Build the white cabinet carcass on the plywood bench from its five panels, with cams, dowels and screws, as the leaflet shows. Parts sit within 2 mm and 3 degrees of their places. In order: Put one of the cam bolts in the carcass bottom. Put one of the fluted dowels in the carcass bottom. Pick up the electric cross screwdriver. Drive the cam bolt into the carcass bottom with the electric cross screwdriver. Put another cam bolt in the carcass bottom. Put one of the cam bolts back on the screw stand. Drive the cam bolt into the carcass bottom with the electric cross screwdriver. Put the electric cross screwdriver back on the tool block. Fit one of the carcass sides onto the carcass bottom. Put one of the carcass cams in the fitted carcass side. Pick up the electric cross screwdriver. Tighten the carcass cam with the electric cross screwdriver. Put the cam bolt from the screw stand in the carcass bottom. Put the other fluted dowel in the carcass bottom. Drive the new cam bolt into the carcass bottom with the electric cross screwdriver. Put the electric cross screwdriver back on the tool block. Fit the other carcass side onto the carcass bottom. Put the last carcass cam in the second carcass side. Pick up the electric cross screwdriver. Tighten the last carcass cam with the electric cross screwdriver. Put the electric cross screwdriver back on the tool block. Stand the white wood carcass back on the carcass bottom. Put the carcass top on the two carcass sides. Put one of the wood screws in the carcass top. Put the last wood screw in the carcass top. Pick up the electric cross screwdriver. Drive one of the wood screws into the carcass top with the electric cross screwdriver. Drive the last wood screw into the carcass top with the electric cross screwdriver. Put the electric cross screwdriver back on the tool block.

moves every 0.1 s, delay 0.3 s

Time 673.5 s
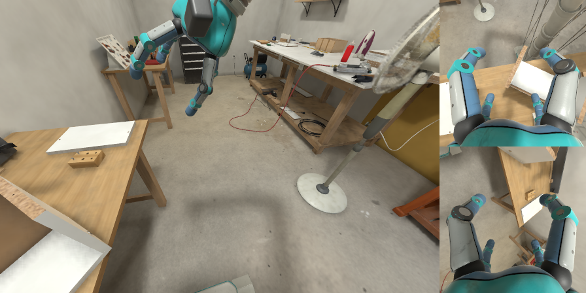C541 R482522312439579505450456575110t500438623i561500623m500562623r439500624e587487311 L400517282564577502556455430110t500561623i562500623m500438623r438500623e360464209 E485542

B515500507
B524500515
B532501520
L499500501 B539502526
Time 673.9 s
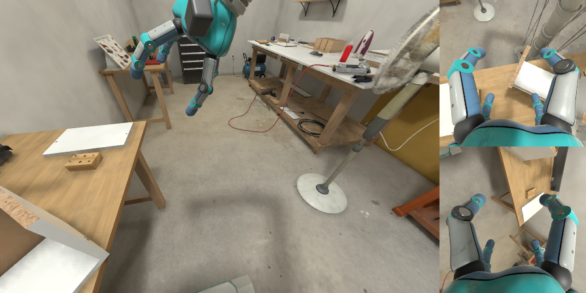C541 R482522312439579505450456575110t500438623i561500623m500562623r439500624e587487311 L400517282564577502556455430110t500561623i562500623m500438623r438500623e360464208 E485542

B546502527
R499499499 B552504526
B558505526
B562505522
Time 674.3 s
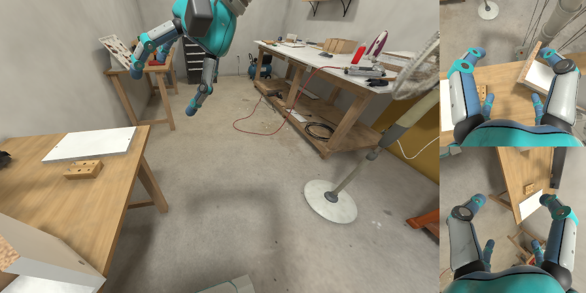C541 R482522312439579505450456575110t500438623i561500623m500562623r439500624e588487308 L400517282564577502556455431110t500561623i562500623m500438623r438500623e360464208 E485542

R500499501 B566506520
B568506518
B571506513
R500499500 B572506510
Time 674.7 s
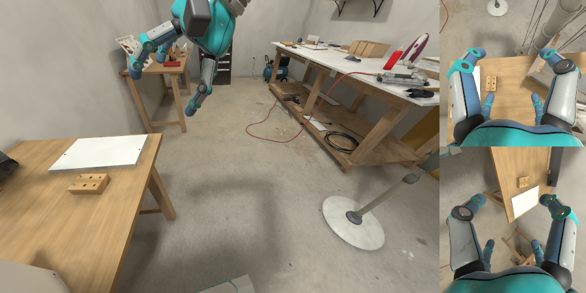C541 R482522312439579505450456575110t500438623i561500623m500562623r439500624e589487307 L400517282564576502556455430110t500561623i562500623m500438623r438500623e361464207 E485542

B571506509
B570506506
B569506503
R501498497 B567506501
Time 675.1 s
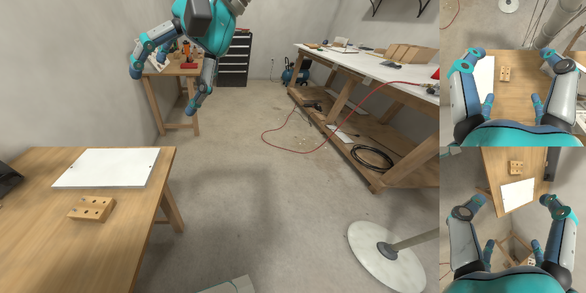C541 R482522312439579505450456575110t500438623i561500623m500562623r439500624e589487307 L400517282564577502556455430110t500561623i562500623m500438623r438500623e361464206 E485542

B563506501
B560506499
B554506496
B549506494
